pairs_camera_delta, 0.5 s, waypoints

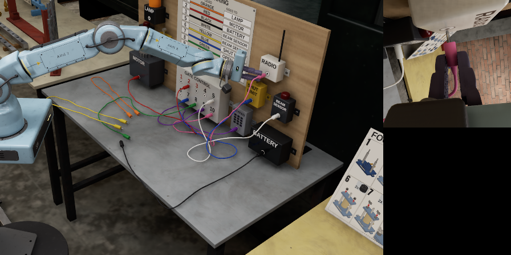R 222 -170 1529, 95 26 -16, 12 -79 -60, 12. Base. Camera 1004, 5 -84 -55

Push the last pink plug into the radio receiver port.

position x=+5 y=-3 z=+3 rotation rx=-0.1 ry=+0.0 rz=-0.1 grip=-12 | base forward=+0 left=+0 turn_left=+0.0
